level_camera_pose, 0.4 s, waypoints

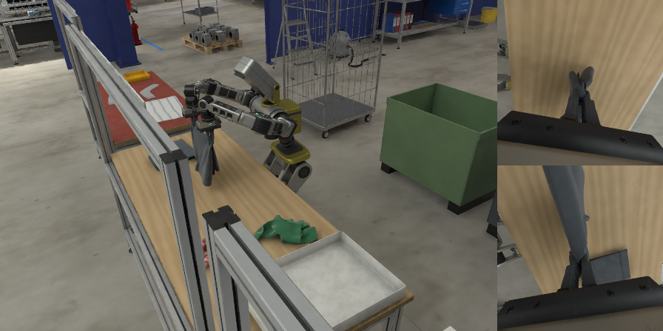R -345 891 1937, -1 100 -1, -89 -1 -46, 7. L -245 890 1752, -1 100 -1, -89 -1 -46, 7. Base. Camera 1977, -3 51 86, 100 6 0
R414723734499600499411499454007 L439723688499600499411499454007 B500500500

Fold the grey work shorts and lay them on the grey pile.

R413719734486599493413484454005 L438719688486599492412484455005
